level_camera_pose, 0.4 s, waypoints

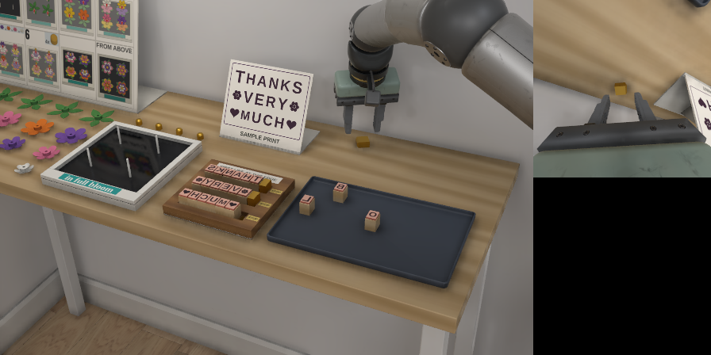R 155 661 1185, -1 97 26, -100 0 -6, 44. Base. Camera 705, -2 55 84, 100 4 0
R539665546499597526400500494044 B500500500

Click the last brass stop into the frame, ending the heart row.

R539672546499597526400500495044
